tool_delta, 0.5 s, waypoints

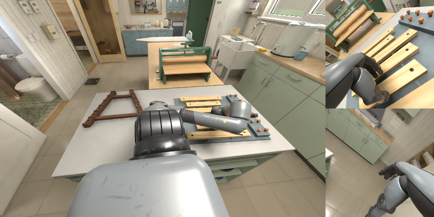R 540 247 -85, 0 100 0, 99 0 12, 96, tips 17 -13 122, 29 106 123, 6 107 125, -18 107 121. L 325 511 412, 1 100 -1, 6 -1 -100, 45, tips 17 -16 124, 26 -77 124, 6 -78 125, -13 -40 67. Base. Head 83 45. Camera 587, 0 70 71, 100 0 0

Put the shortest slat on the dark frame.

R500500500 L501500534501499500501t500500500i500500500m500500500r500500499 B500500500
